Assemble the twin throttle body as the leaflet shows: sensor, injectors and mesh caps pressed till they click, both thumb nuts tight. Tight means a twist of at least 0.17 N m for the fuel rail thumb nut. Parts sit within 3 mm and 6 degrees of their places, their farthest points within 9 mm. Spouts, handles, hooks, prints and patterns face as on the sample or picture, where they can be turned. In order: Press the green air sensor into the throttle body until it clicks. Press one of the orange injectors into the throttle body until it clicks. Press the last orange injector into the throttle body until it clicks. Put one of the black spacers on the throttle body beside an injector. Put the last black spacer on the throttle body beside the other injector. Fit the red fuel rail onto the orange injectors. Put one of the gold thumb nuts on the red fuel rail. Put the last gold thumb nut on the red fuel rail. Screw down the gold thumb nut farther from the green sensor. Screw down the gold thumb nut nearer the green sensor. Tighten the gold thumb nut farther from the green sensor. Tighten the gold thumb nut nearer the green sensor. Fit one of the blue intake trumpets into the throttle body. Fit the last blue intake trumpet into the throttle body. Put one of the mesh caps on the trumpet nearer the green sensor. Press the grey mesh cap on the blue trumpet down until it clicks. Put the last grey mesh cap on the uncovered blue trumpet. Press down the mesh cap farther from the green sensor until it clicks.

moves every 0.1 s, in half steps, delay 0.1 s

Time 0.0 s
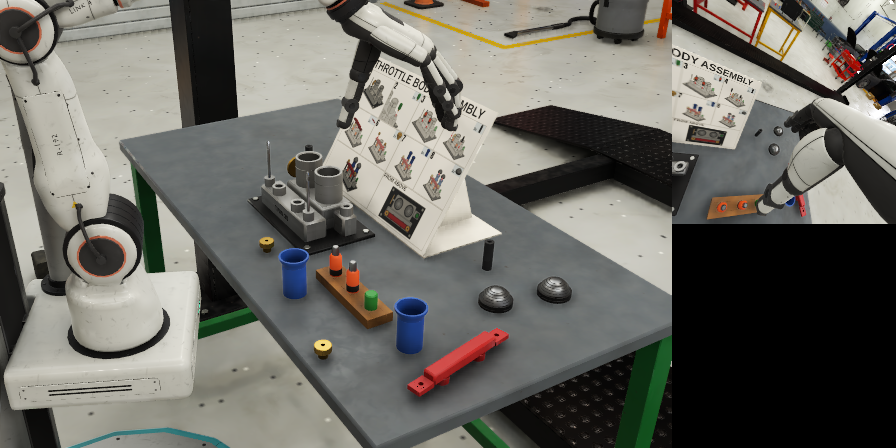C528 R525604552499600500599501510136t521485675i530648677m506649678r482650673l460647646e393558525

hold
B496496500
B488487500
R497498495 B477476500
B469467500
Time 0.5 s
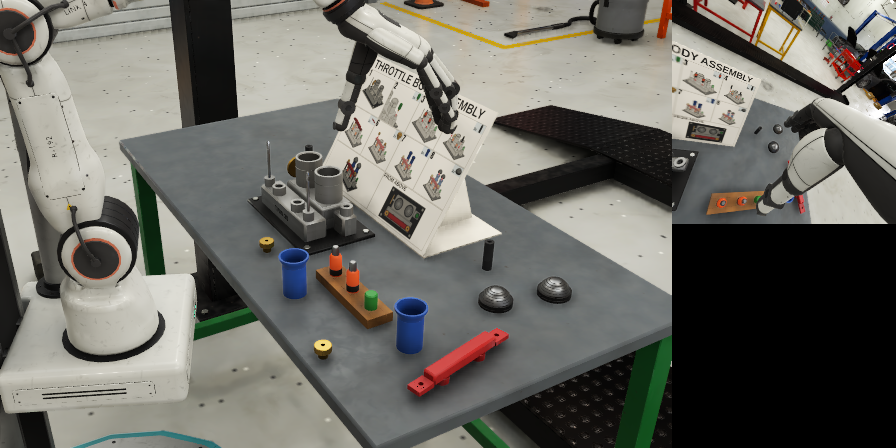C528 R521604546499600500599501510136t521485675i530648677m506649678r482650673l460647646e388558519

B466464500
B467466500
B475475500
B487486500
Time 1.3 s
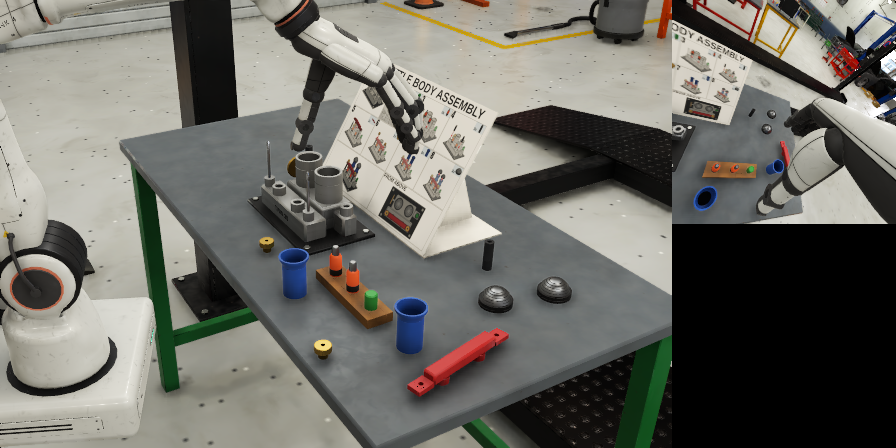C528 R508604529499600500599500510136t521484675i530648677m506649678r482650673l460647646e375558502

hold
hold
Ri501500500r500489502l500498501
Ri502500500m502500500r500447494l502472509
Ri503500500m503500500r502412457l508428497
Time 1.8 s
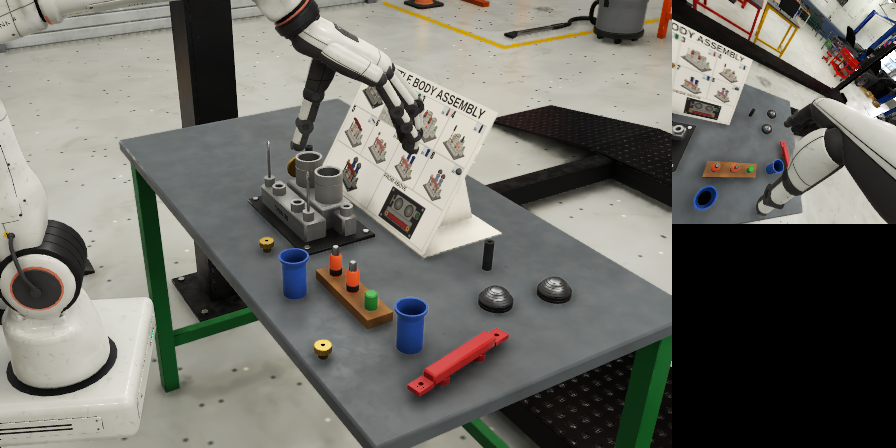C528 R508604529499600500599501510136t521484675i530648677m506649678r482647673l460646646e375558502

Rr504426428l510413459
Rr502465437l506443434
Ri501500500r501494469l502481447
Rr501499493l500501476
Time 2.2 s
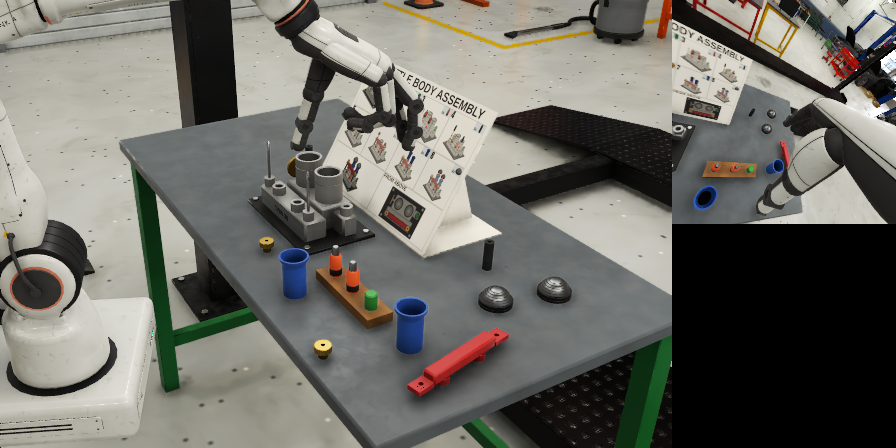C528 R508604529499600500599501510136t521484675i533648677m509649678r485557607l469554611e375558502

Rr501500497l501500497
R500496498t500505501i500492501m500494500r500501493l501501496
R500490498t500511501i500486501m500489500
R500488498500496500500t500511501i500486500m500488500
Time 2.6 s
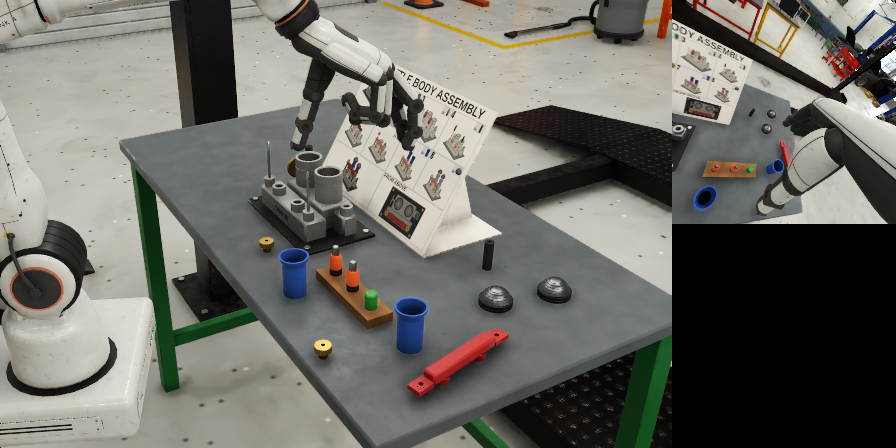C528 R508604529499600500599501510136t521485676i534646678m509648678r486557598l470555588e375558502

R503492496500492498500t500513500i500489500m500488500r500500499
R507504495500488498500t500512500i500489500m500488500
R509516493500486500500t500513500i500487500m500488500
R509526493500484500500t500513500i500488500m500488500
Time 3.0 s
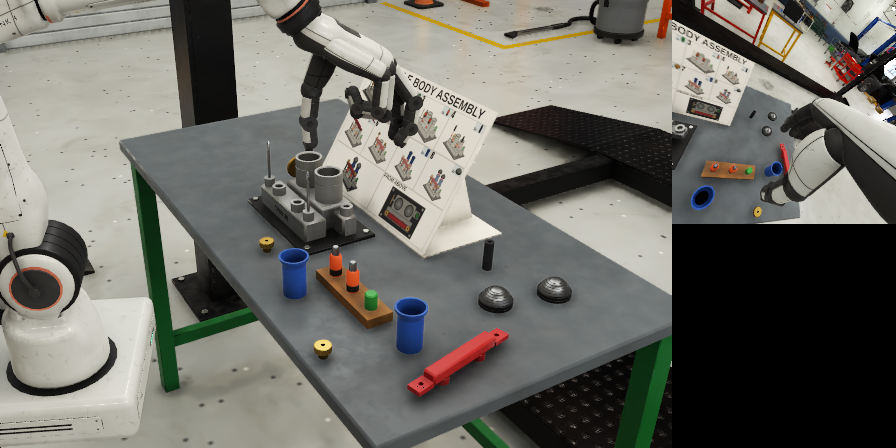C528 R509603528500600500599500516107t522502677i533628678m508632678r486557594l470556585e376558503

R509530493500482498500t500512500i500488500m501488500
R509534491500482498500t500511500i500488500m501488500
R509538491502482498500t500510500i500488500m500488500
R511542492502482498500t500510500i500488500m500488500
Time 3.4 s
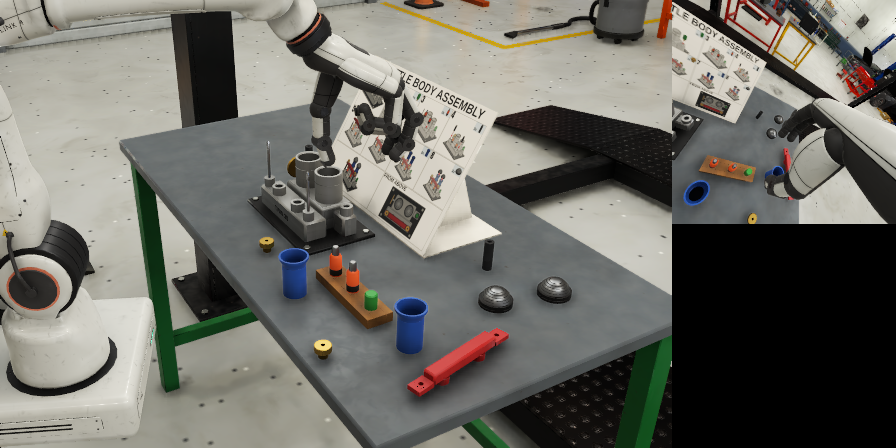C528 R511609527501600500596499529076t522517677i533612678m509616678r486557594l470556585e378557504

R511548492500482498500t500509500i500488500m500488500
R509554493500482498500t500509500i500495500m500488500
R507556495502486498500t500509500i500496500m500495500
R505558495502490498500t500504500i500499500
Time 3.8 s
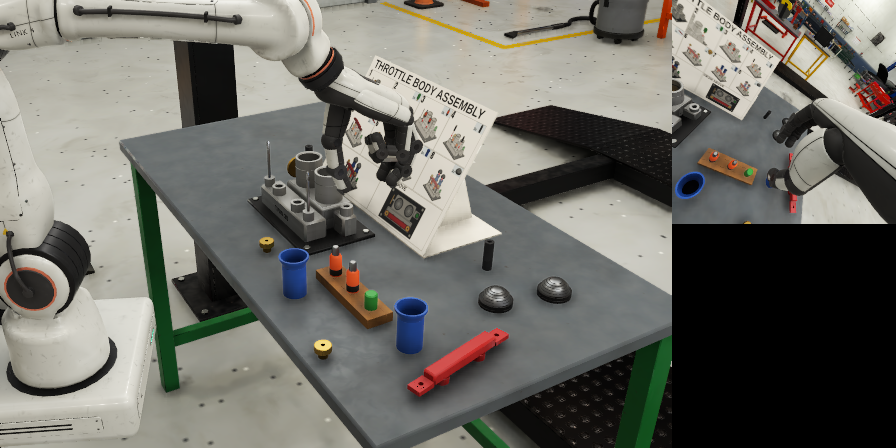C528 R514622526502600501590498544047t522530677i533598678m509599678r486557594l470556585e382557505

R505560495500492498500t500507499i500493499m500495499r500500498l500500499
R503558496500494498500t500501500i500499500m500497500r500501500l501500500
R503556496500494500500t500504499i500498499m500498499
R500556498500496500500t501515497i499495499m500494498r500501497l500500498
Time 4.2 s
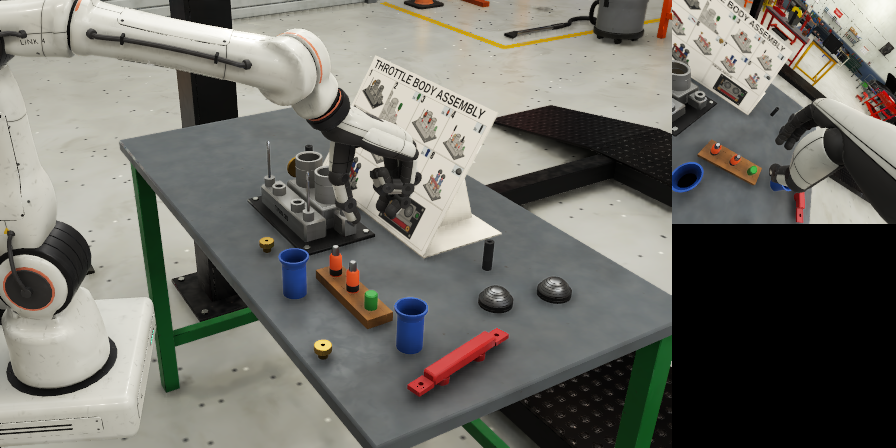C528 R515633525502600502587497549037t522536676i533594678m509595678r486557593l470556584e384557505

R500558498t500501500i500500501m500499500r500499500l500499500
R500558500t500506499i500497500m500496500r500500498l500500498
R500558500t499492502i501505501m500504502r500500502l500500502
R500558500500498498500
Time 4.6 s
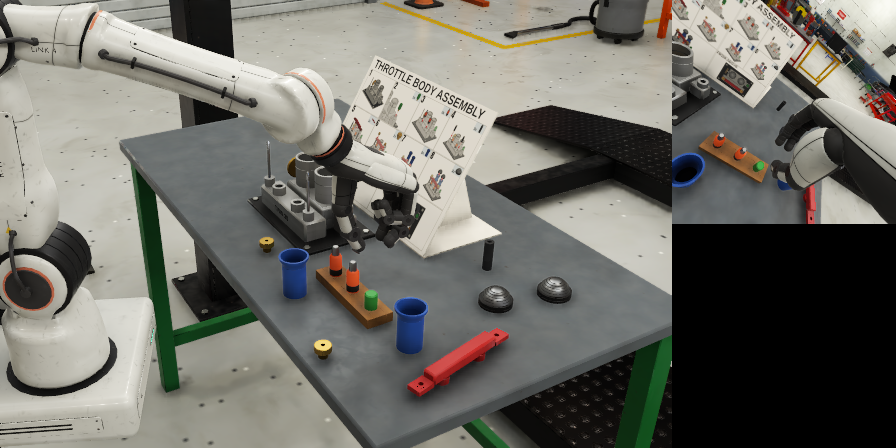C528 R515646525502600502586497550030t522542675i533593678m509593677r486557593l470555584e388557505

R500552498
R498542498i500501500
R498534500
R500524500
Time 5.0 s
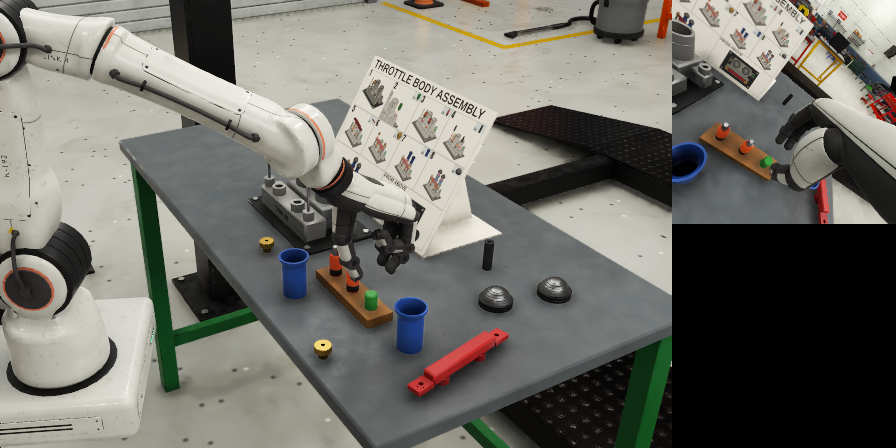C528 R515659525503600502586497551038t521537677i534596678m509596678r486557594l469555585e392557505

R498520500
R498514500
hold
hold
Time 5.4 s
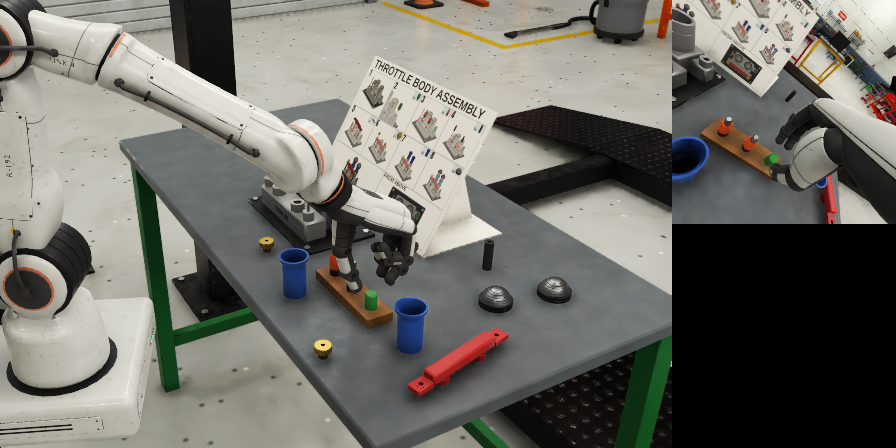C528 R515663525503600502586497551038t521537677i534596678m509596678r486557594l469555585e394557505

hold
hold
R498508498
R498520498
R500534500
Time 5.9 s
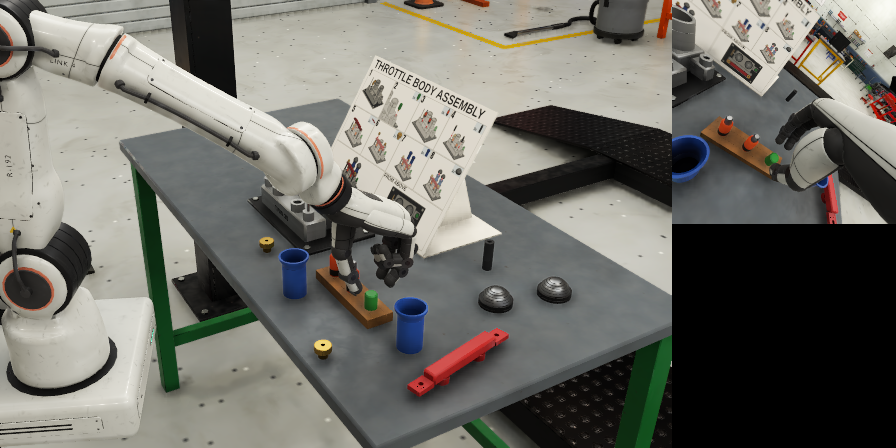C528 R515665524503600502586497551038t521537677i534596678m509596678r486557594l469555585e395557505

R500540500
R500530500
R498516500
R498506500
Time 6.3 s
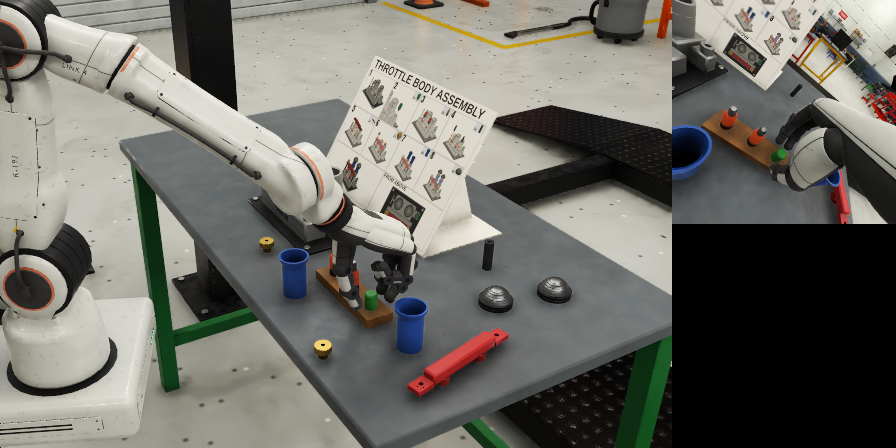C528 R515672525503600502586497551038t521537677i534596678m509596678r486557594l469555585e398557504

hold
hold
Rt500503500i500497500m500496500
Rt500505500i500495500m500494500
Rt500505500i500495500m500494500
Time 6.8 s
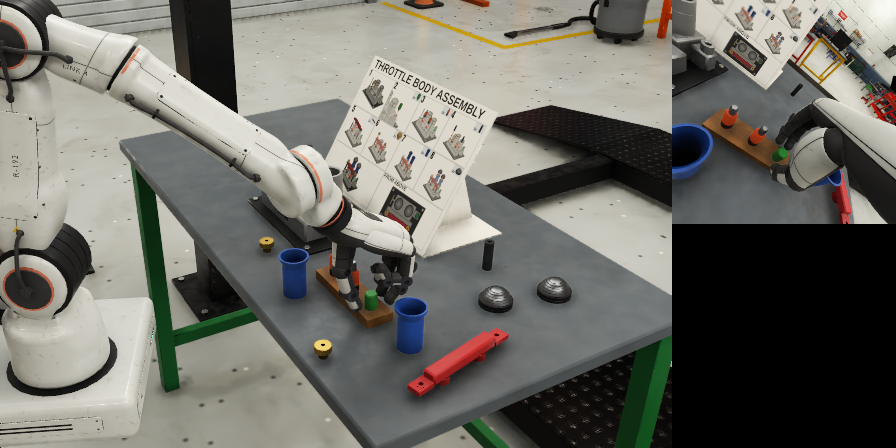C528 R515672525503600502586497551037t521537677i534595678m509595678r486557594l469555585e398557504

Rt500505500i500494500m500494500
Rt500504500i500494500m500494500
Rt500504500i500494500m500494500
Rt500504500i500494500m500494500
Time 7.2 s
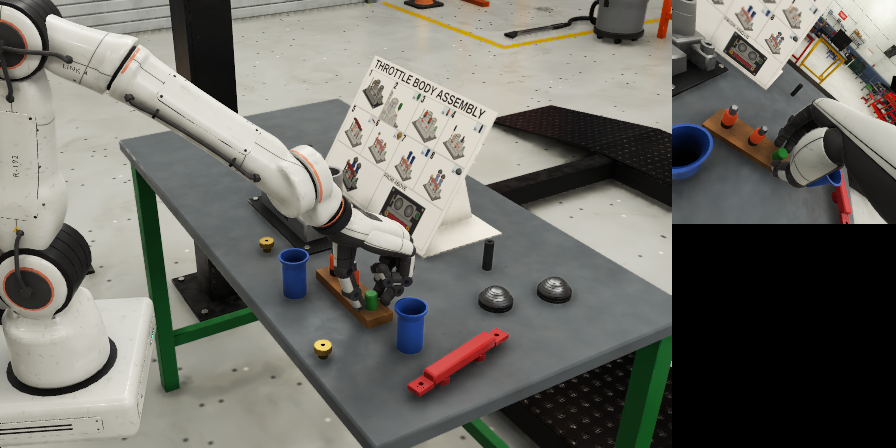C528 R515672525503600502586497551021t521544677i534587678m509586678r486557594l469555585e398557504

Rt500504500i500494500m500494500
Rt500505500i500494500m500494499
Rt500501500i500498500m500498499
Rt500506498i499498499m500497498r500500499l501500499
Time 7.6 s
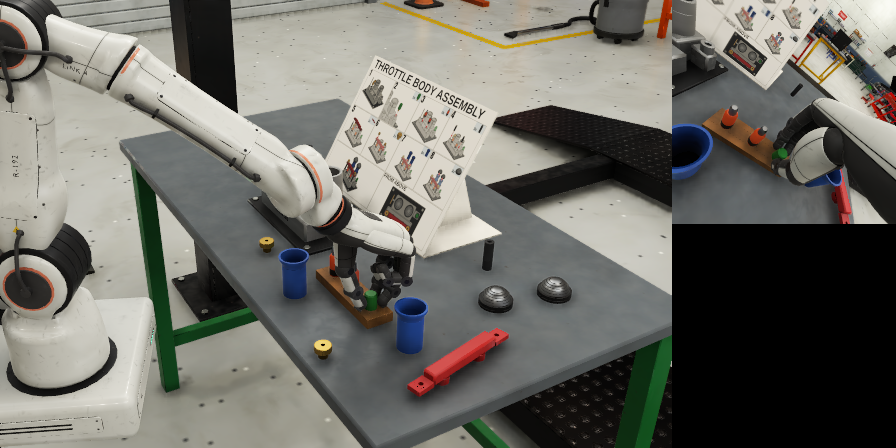C528 R515672525503600502586497551014t521546677i534582679m509581679r486557594l469555585e398557504

Rt501511496i499496498m499495497r500500496l501501496
Rt501515496i498494498m499493497
Rt501513496i499494498r500500496l501501496
Ri499493498r500500496l501501496
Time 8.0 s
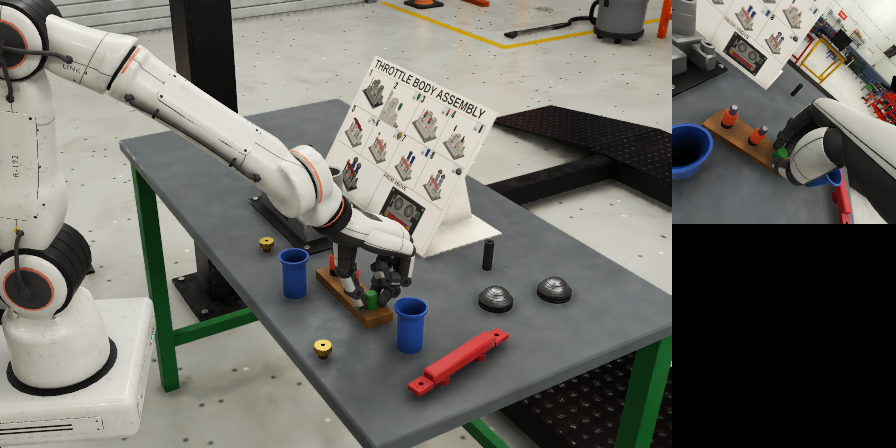C528 R515672525503600502586497551012t522547676i534581678m509581678r486557591l470556582e398557504

Rr500500496
Rr500501496l500501497
Rr500501496l500501497
Rt500509498i498495498m500496498r500501496l500501497
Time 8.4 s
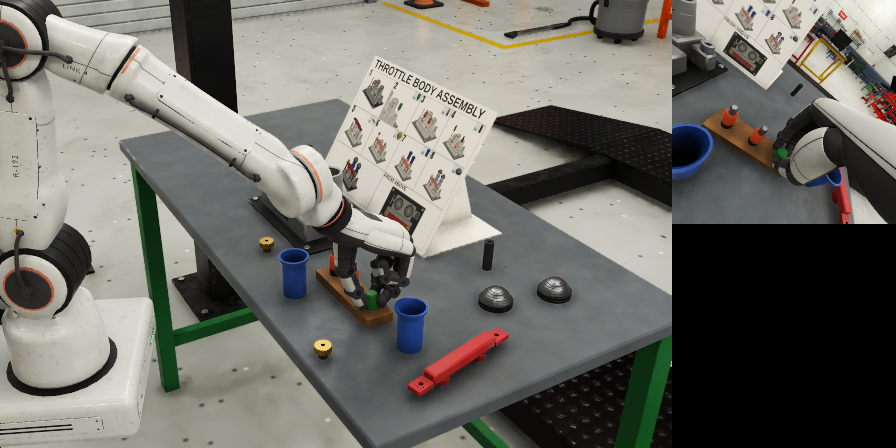C528 R515672525503600502586497551012t522548676i534581678m508580678r486558586l470557578e398557504

R498492498r499501496l500501497
R498478498r499501497l500501497
R500462500r499501497
R500452500
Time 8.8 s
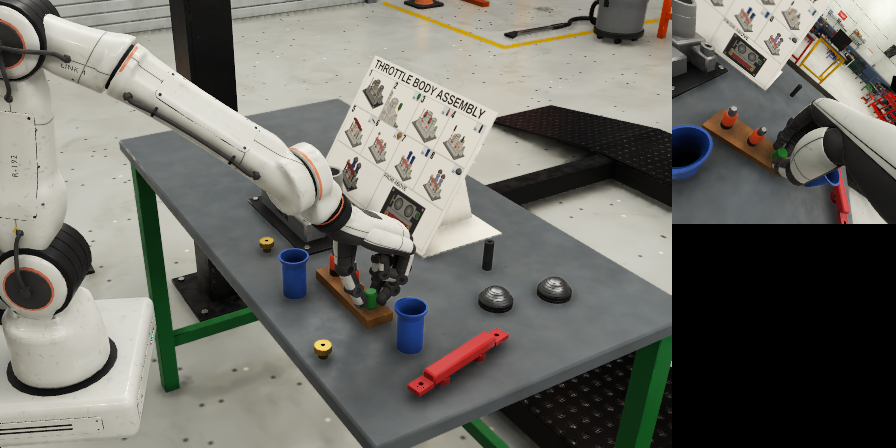C528 R515669525503600502586497551012t522547677i534581678m509580678r486559581l469559573e396557505

R503440509r500502499
R510422526502498502500
R516426553500496502500t500511497
R522446576500494502500t500512497i499494498m500495498
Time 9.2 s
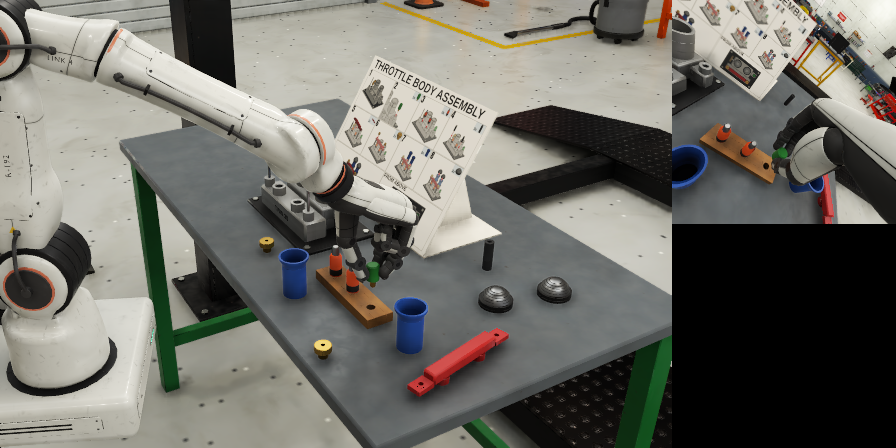C528 R516657527503600502586497551012t522547677i534581678m509580678r486560580l469559573e392557505

R522464594500494500500t500513497i499493498
R515474599500494500500
R506478602502492500500m500494498
R497482607502492500500t501512496
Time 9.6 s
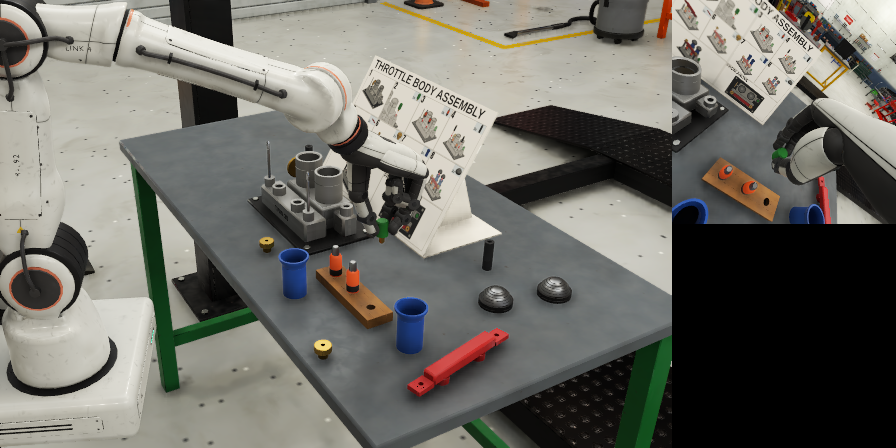C528 R521648547501600501583498555012t521548677i534581678m509581678r486560580l469559572e396557506

R486486603502492498500
R474488601502492498500
R465492598504492501500
R457498596504492501500
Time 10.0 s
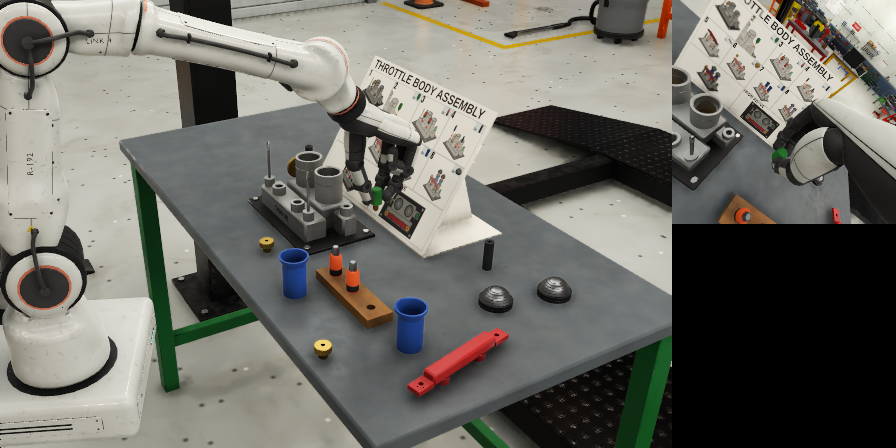C528 R517644573501600501579499561012t521548676i534581678m509580678r486560580l469559572e400557509

R454510586502494500500
R452526573502494500500
R464538549
R483540520502498500500
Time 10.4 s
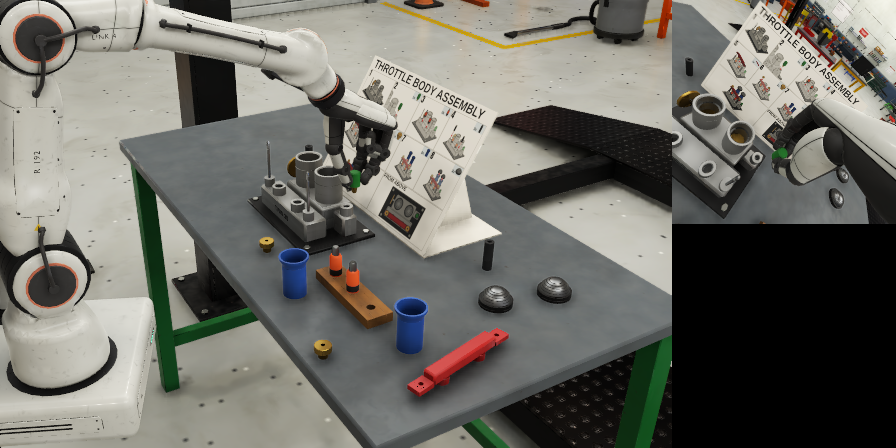C528 R507648591501600501576499564012t521548676i534581678m509580678r486561580l469559572e401557511

R493528503
R498512498
hold
hold
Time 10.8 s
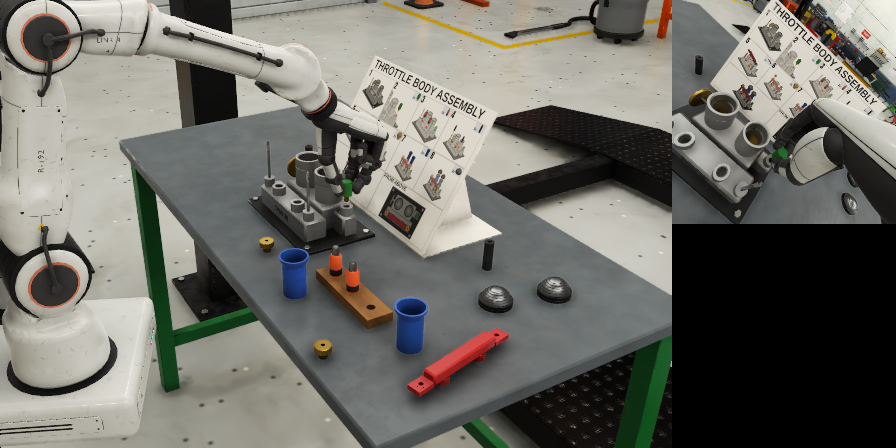C528 R506654593500600501576499565012t521548676i534581678m509580678r486561580l469559572e402558512

hold
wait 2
R499496496
hold
hold
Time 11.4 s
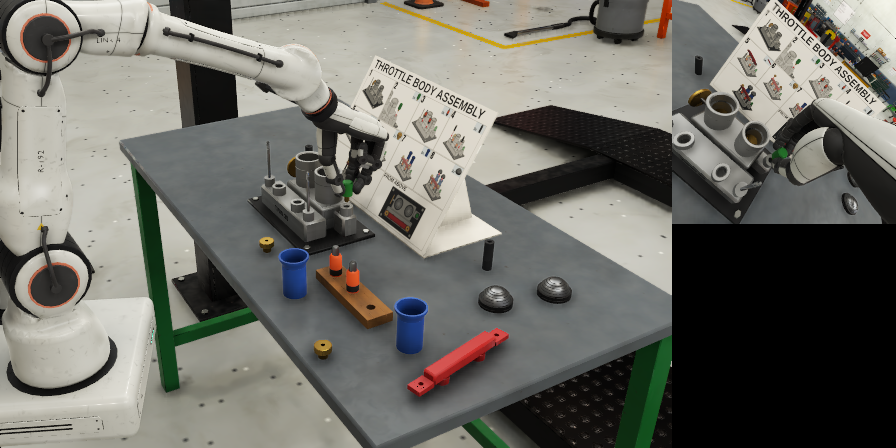C528 R506653592500600502576499565012t521548676i534581678m509580678r486561580l469559572e401557512

hold
R498500498
R498506498500500502500
R500510498497500504500
R500510500
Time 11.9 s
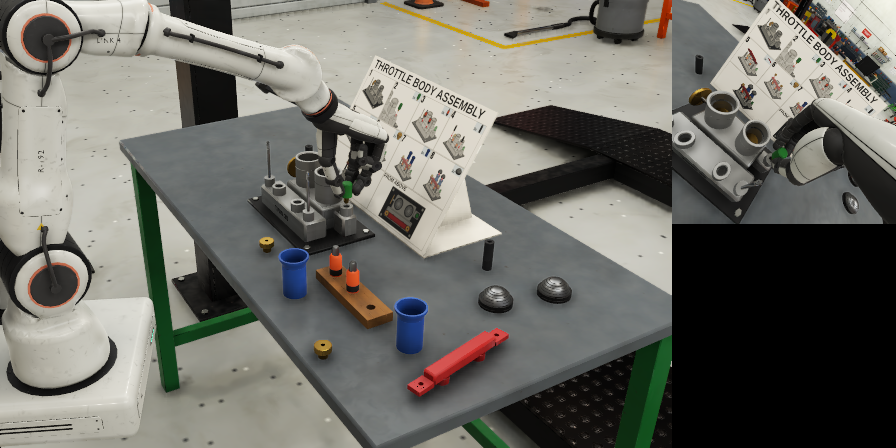C528 R506654592499600501576500565012t521548676i534581678m509580678r486561580l469559572e402558512

R498508500
R498508498
R500508498
R498508498
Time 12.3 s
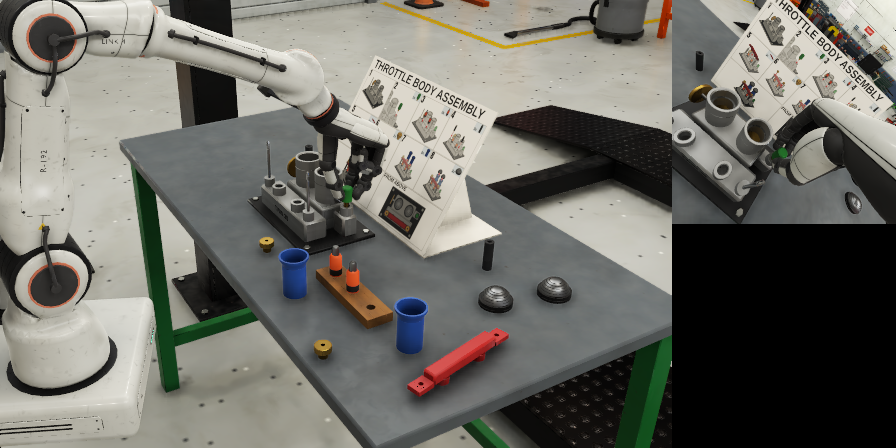C528 R506657592499600500576501565012t521548676i534581678m509580678r486561580l469559572e403558513

R498508498
R498508498
R498510498
R498510498
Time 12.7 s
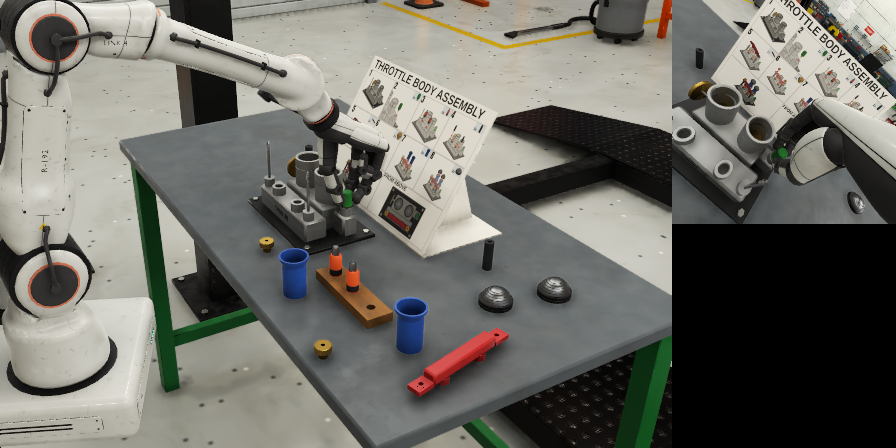C528 R506659592499600500576501565012t521548676i534581678m509580678r486561580l469559572e404558513

R498510498
R498498498
hold
R500498498
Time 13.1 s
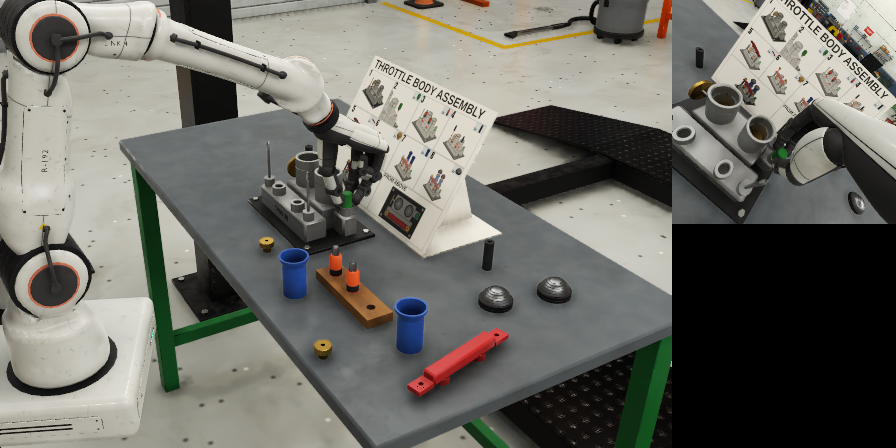C528 R506659593499600501576501565012t521547676i534581678m509580678r486561580l469559572e404558513

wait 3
Rt500512497m500496498
Rt500505499i499497499m500498499
Rt500499500i500501500m500501500
hold
Rt500499500i500502500m500502500
Rt500498500i500502500m500503500
Rt500496500i500504500m500505500
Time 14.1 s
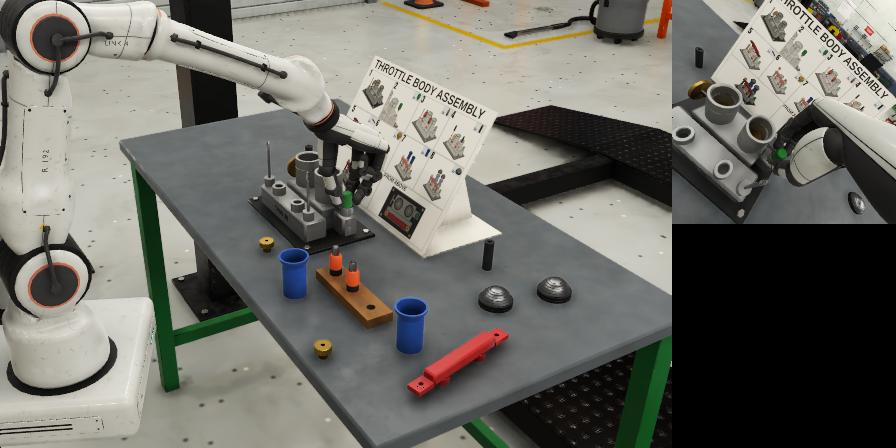C528 R506659592499600500576501565017t521544677i534583678m509582678r486561580l469559572e404558513

Rt500493500i500509500m500510500r500500504l501497503
Rt500496500m500508500r500498505l501496505
Rt500500499i500505500r500497510l500499506
Rt500503500r500499506l500499504
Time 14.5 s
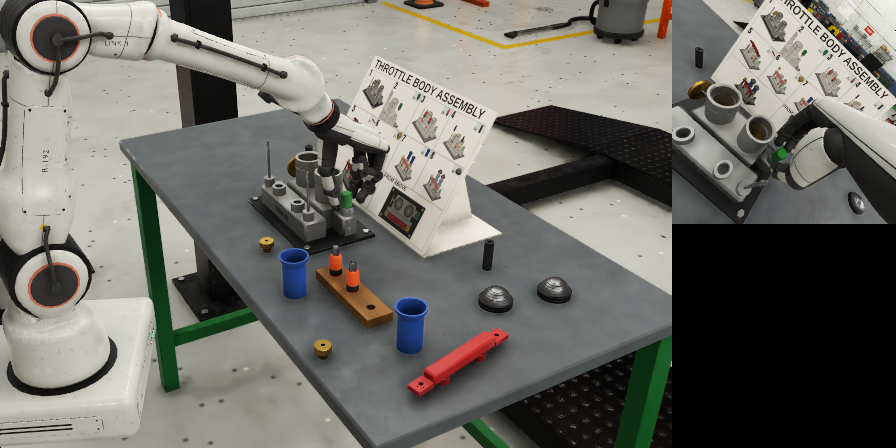C528 R506659592499600500576501565031t521539677i534591678m509591678r486559584l469556576e404558514

Rr500500505
Rr500500503l501500502
Rr500500503l501500502
Rr500500503l501500502
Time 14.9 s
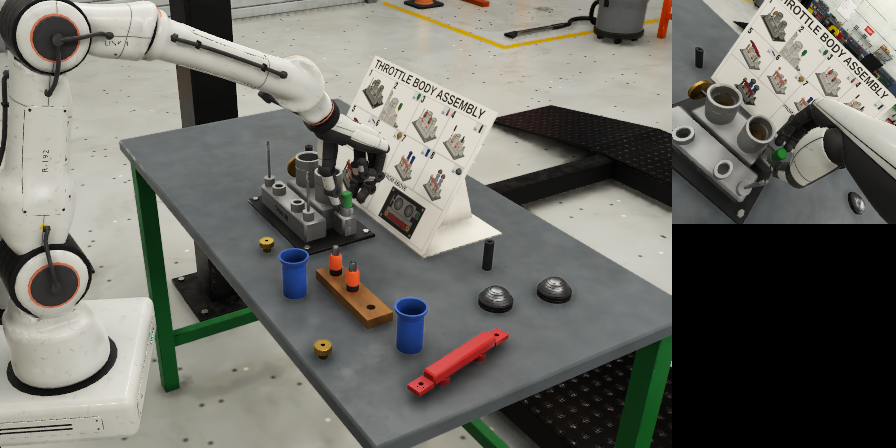C528 R506659592499600500576501565029t521542677i534592678m509591678r486558591l469556580e404558514

Rr500499502l500500502
R498486498t500496500i500504500m500504500l500500503
R499468496
R497448483502494500500
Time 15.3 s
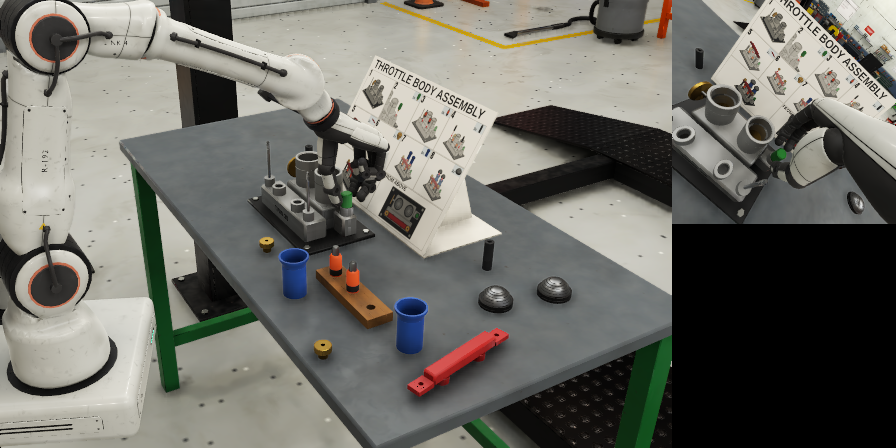C528 R506656592499600501576501565034t521539677i534594678m509594678r486557594l469556584e403558513

R494434463502486500500
R489442440500480498500
R488464419500472498500
R486480407502468500500
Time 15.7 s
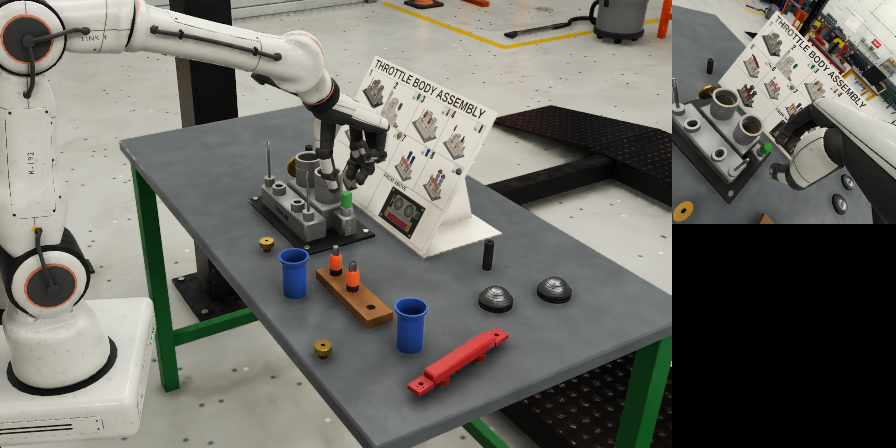C528 R505646583500600501568499573036t521538677i534595678m509595678r486557594l469556584e398557509

R487484403502466500500
R485492402500466500500
R487500401500466500500
R489522413500470502500
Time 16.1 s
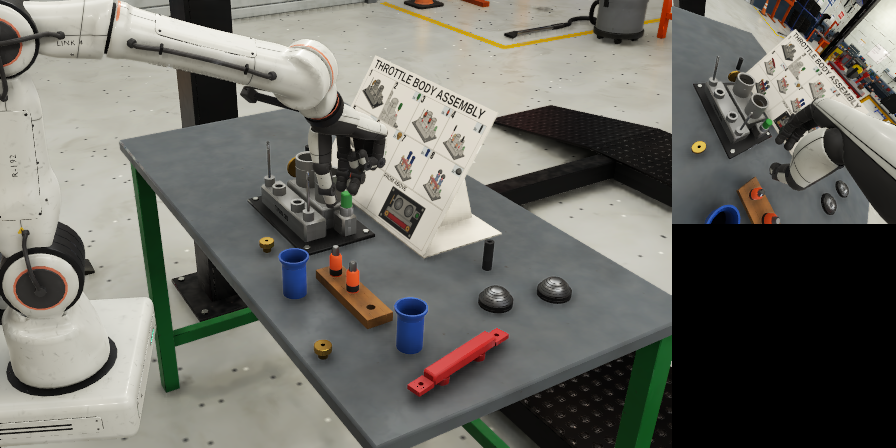C528 R502643562502600503547496588036t521538677i534595678m509595678r486557594l469556584e392557505

R490548434500476502500
R494560461500486502500
R499550484
R499530496498498502500
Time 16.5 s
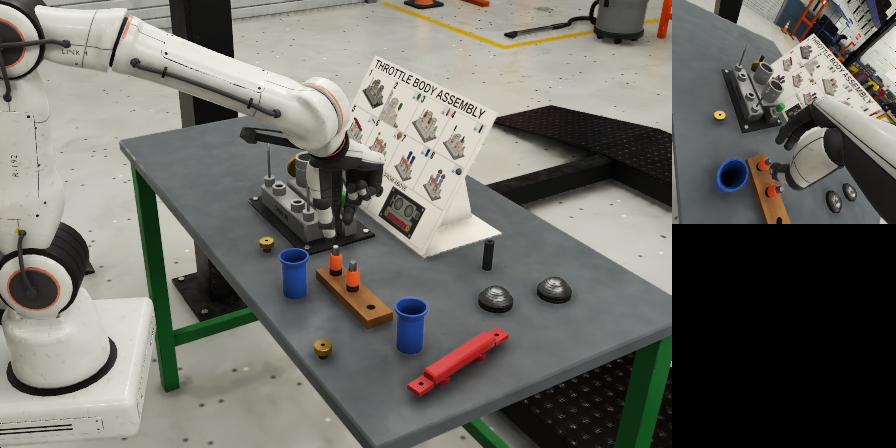C528 R501653551501600505534495594036t521538677i534595678m509595678r486557594l469556584e395557505

R498510498
hold
hold
R498500500
R498508502498500500500
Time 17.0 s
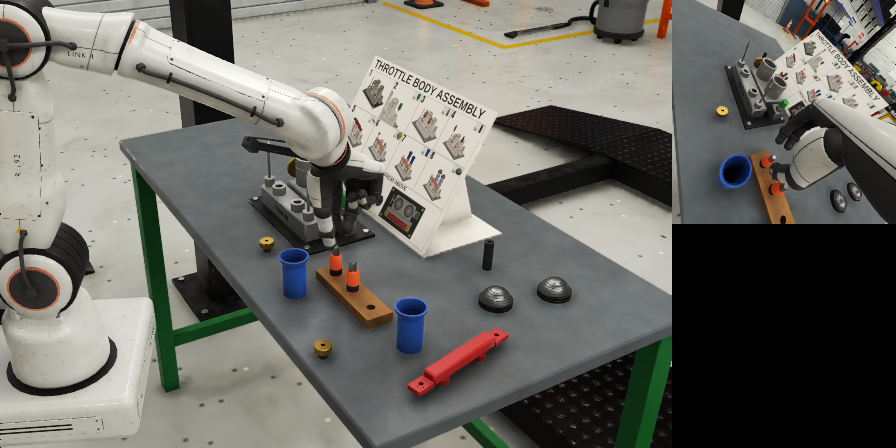C528 R500655550501600504533496594036t521538677i534595678m509595678r486557594l469556584e397557505

R498520502
R500530502
R500538500
R498542498
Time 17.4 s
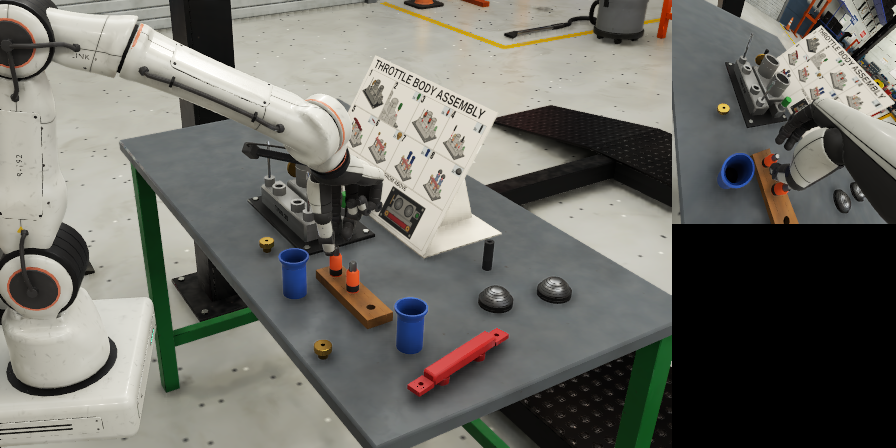C528 R500659551501600503533497594036t521538677i534595678m509595678r486557594l469556584e399557506

R498540498
R498528498
R500516500
R498506500
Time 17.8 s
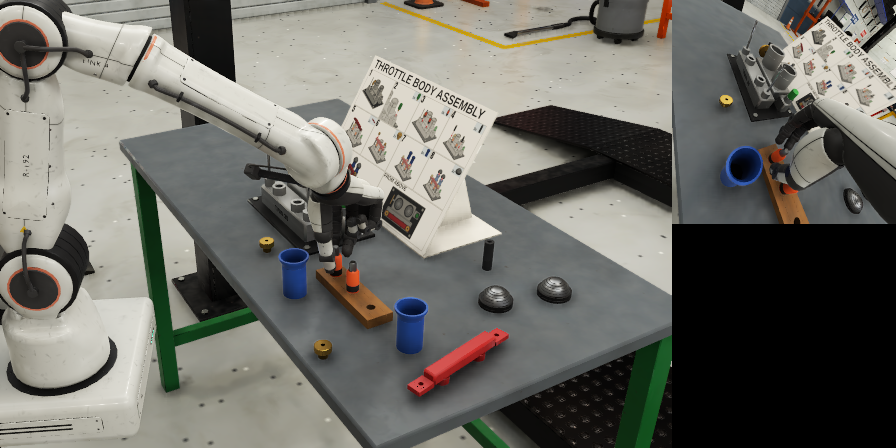C528 R500668551500600503533497594036t521538677i534595678m509595678r486557594l469556584e403557506

hold
hold
R500498498t500505500i500496500m500496500
Rt500507500i500494500m500494500
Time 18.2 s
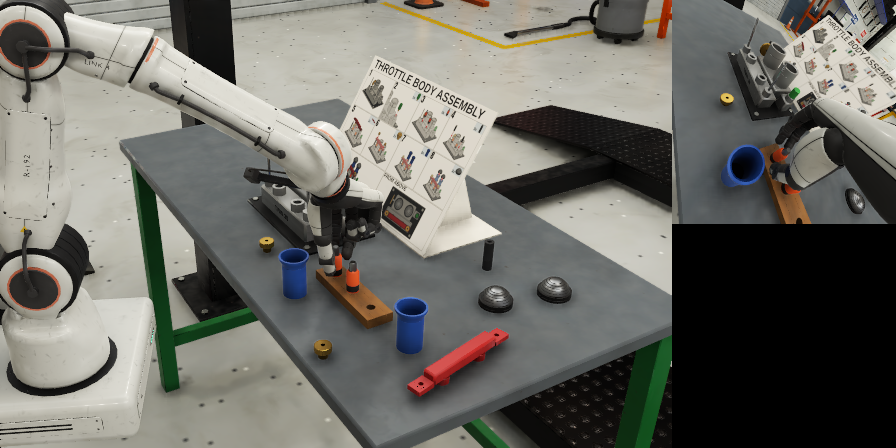C528 R500669551501600503533497594036t521538677i534595678m509595678r486557594l469556584e403557506

Ri500494500m500494500
Rt500505500i500493500m500494500
Rt500505500i500493500m500494500
Rt500505500i500493500m500494500
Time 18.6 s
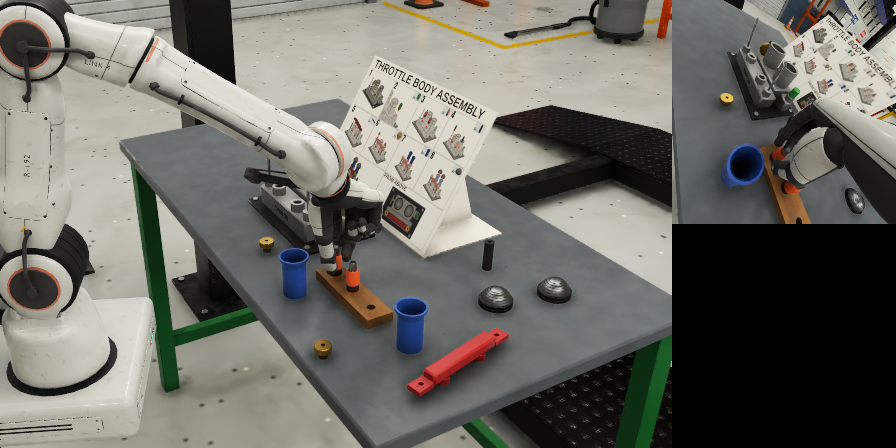C528 R500669551501600503533497594022t521545677i534589679m509589678r486557594l469556584e403557506

Rt500505500i499493500m500494500
Rt500500499i499496499m500499499
Rt500506498m500498498
Rt501511497i499496498m500496498r500500496l501500497
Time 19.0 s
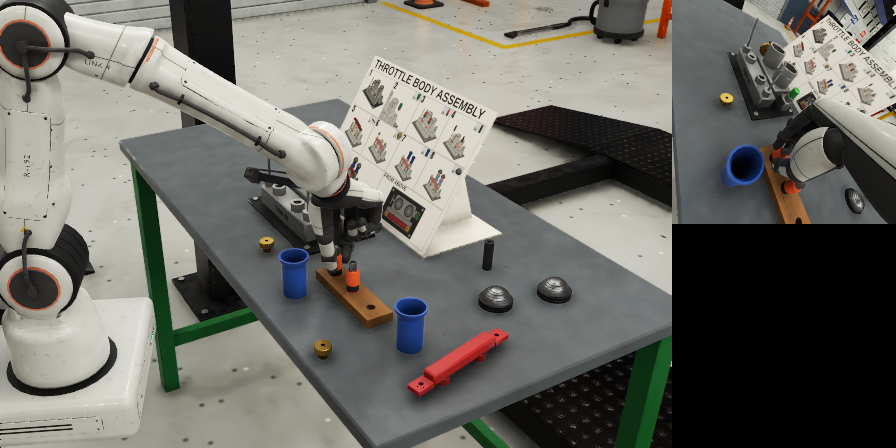C528 R500669551501600503533497594014t521547677i534582679m509583679r486557594l469556584e403557506

Rt501515496i499495498m499494498l501501496
Ri499494498r500500496
Ri499493497m499493497r500500496l501501496
Rr500500496
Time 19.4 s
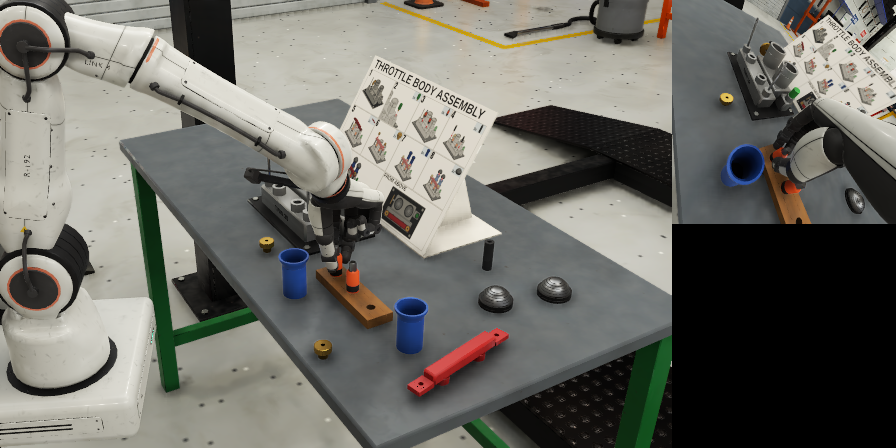C528 R500669551501600503533497594012t521549677i534582678m508583678r486557590l470557580e403557506

Rr500501496l500501497
R498496500i498493498m500494498r500501496l500501497
R498484500
R498468500r499501496l500501497
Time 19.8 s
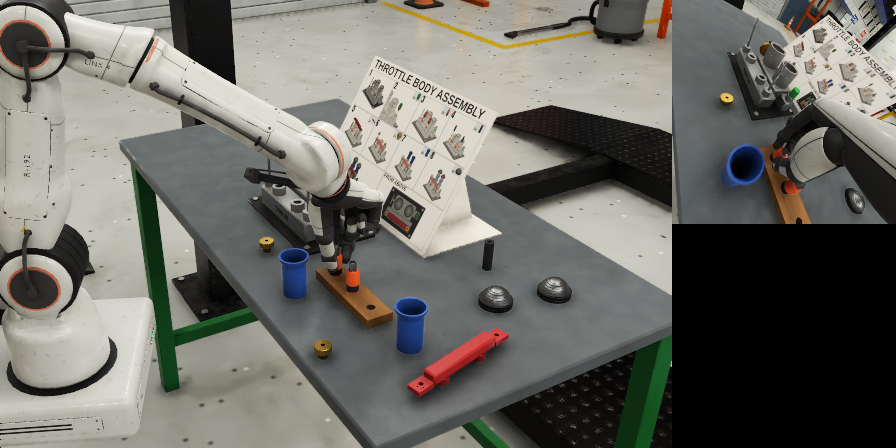C528 R500668551501600503533497594012t521549677i534582678m508583678r486558584l470558576e402557506

R498452498
R492440499
R469428505500498500500r500502498l500501498
R441426513500496502500
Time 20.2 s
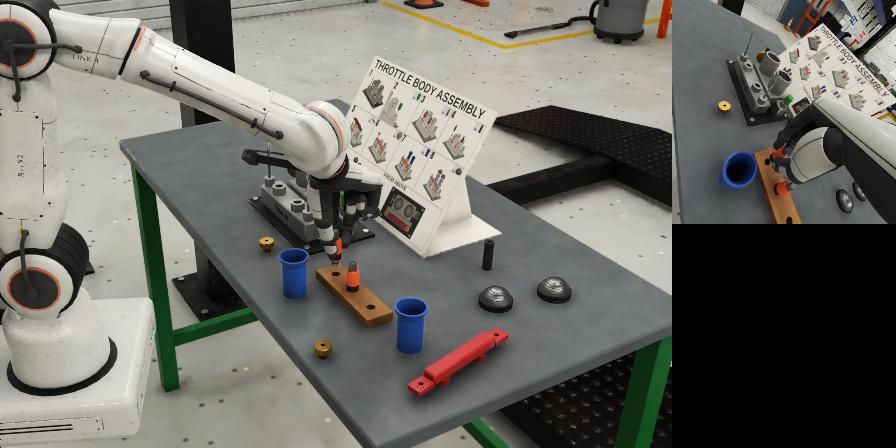C528 R500659551501600503533497594012t521549677i534582678m508583678r486558581l469559574e398557505

R419440524500492500500
R407460536500488500500r499502499
R408470555502486502500
R422476571501486504500
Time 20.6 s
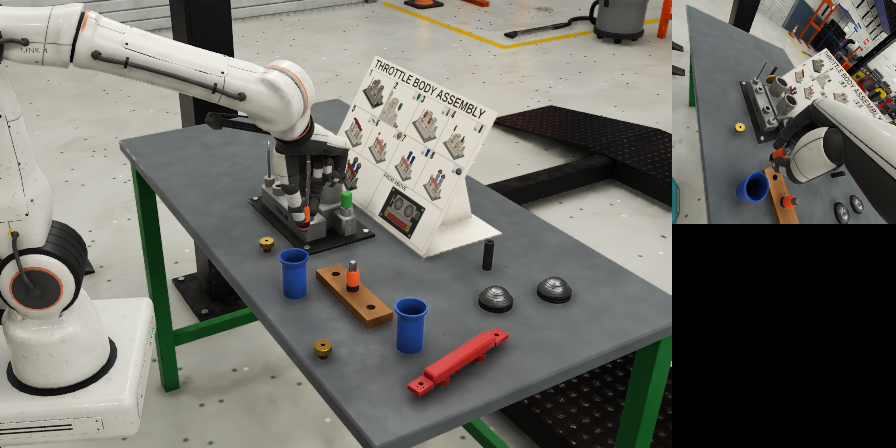C528 R481645558502600503526496596012t521549677i534582678m508583678r486561579l469560572e376558502

R452482588502486502500
R480486602504484503500
R512492607504484503500
R533502602504488503500
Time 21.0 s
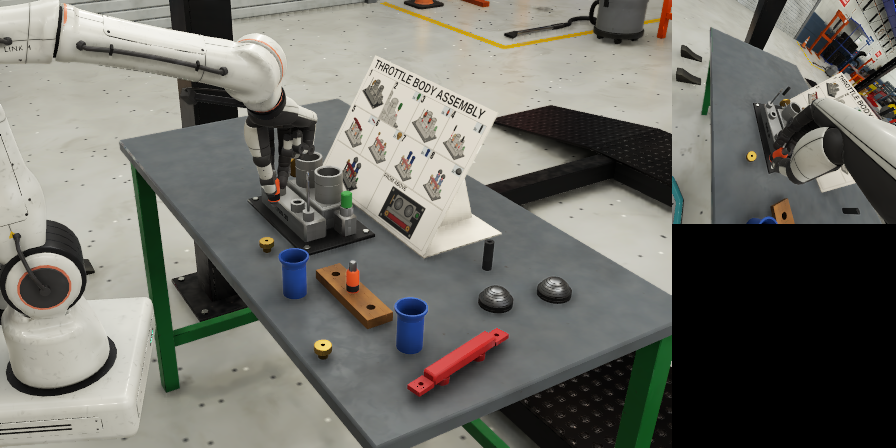C528 R472642575501600503517497599012t521549677i534582678m508583678r485561579l469560572e378557500

R544518592504490503500
R543534572504492501500
R528540543
R512538516
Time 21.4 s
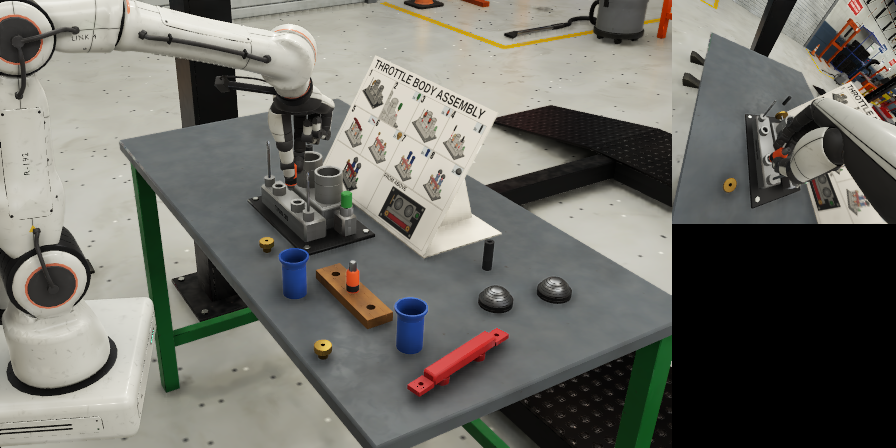C528 R480645594498600503509497600012t521549677i534582678m508583678r485561579l469560572e397557508

R502522502
R500508498504500499500
hold
hold
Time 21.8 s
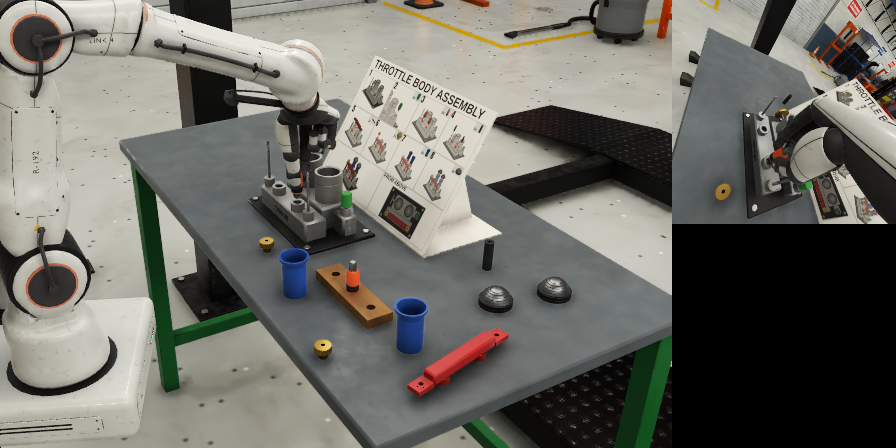C528 R482651597499600505508495600012t521549677i534582678m508583678r485561579l469560572e400557510

hold
R500502498498500498500
R500508498497500495500
R498510500
